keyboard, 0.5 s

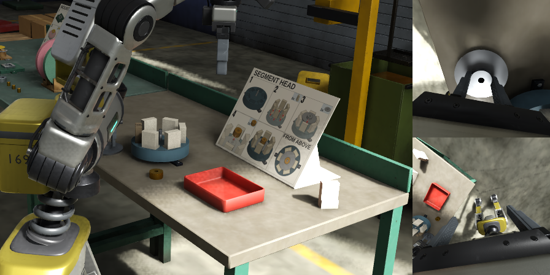R 46 312 1344, 0 100 0, -5 0 -100, 110. L -311 777 2072, 0 100 0, 95 0 31, 43. Base. Camera 798, 1 34 94, 100 -4 0

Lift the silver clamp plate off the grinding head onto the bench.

L> z24
